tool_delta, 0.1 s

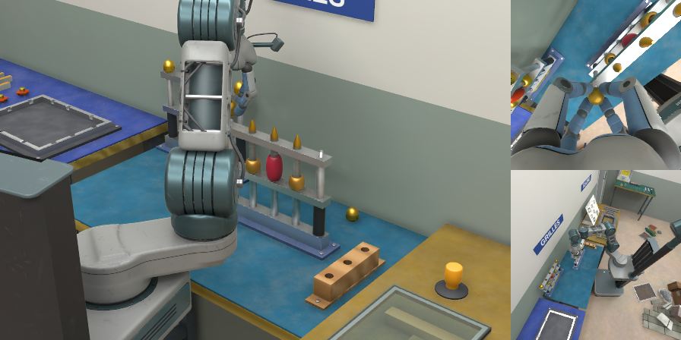R -56 649 1573, 0 100 0, -68 0 -74, 20, tips 0 -19 157, 20 0 157, 0 20 157, -19 0 156. Base. Camera 1709, 0 45 89, 100 1 0

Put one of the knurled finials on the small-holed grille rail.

R499501500500501500485t500522488i469500480m500469480r530500481 B500500500
